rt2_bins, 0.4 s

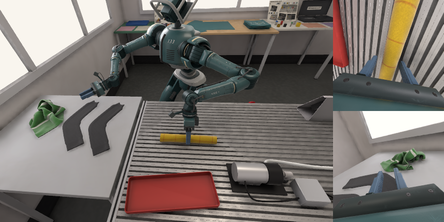R 699 -56 107, 99 -1 -15, -1 -100 -1, 30. L 349 514 27, 21 26 -94, -60 -72 -33, 62. Base. Camera 695 873 646, -40 -63 -66, -83 56 -4

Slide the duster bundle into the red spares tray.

0 128 128 128 128 128 128 185 128 128 128 128 128 128 144 128 128 128
